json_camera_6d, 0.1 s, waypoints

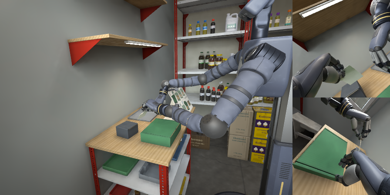R 117 114 1195, 7 96 26, -58 25 -77, 30, tips 15 25 125, 21 69 125, 4 69 126, -13 70 122, -27 72 109. L 2 80 1058, -51 48 71, 49 84 -22, 0, tips 15 -42 124, 21 -53 125, 4 -53 126, -12 -49 121, -27 -50 110. Base. Camera 536, -5 -97 -25
{"right": {"position": [0.117, 0.114, 1.195], "rotation": [0.809, 0.099, -0.580, -0.584, 0.248, -0.773], "gripper": 0.030, "thumb": [0.015, 0.025, 0.125], "index": [0.021, 0.069, 0.125], "middle": [0.004, 0.069, 0.126], "ring": [-0.013, 0.070, 0.122], "little": [-0.027, 0.072, 0.109]}, "left": {"position": [0.002, 0.080, 1.058], "rotation": [0.708, -0.237, 0.665, 0.488, 0.845, -0.219], "gripper": 0.000, "thumb": [0.015, -0.042, 0.124], "index": [0.021, -0.053, 0.125], "middle": [0.004, -0.053, 0.126], "ring": [-0.012, -0.049, 0.121], "little": [-0.027, -0.050, 0.110]}, "base": [0.000, 0.000, 0.000]}

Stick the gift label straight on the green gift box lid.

{"right": {"position": [0.117, 0.113, 1.196], "rotation": [0.802, 0.103, -0.588, -0.593, 0.252, -0.765], "gripper": 0.030, "thumb": [0.015, 0.024, 0.125], "index": [0.021, 0.069, 0.125], "middle": [0.004, 0.069, 0.125], "ring": [-0.013, 0.070, 0.122], "little": [-0.027, 0.073, 0.109]}, "left": {"position": [0.038, 0.083, 1.059], "rotation": [0.629, -0.224, 0.744, 0.503, 0.847, -0.171], "gripper": 0.000, "thumb": [0.017, -0.055, 0.118], "index": [0.020, -0.044, 0.122], "middle": [0.004, -0.048, 0.123], "ring": [-0.012, -0.048, 0.120], "little": [-0.027, -0.051, 0.110]}, "base": [0.000, 0.000, 0.000]}
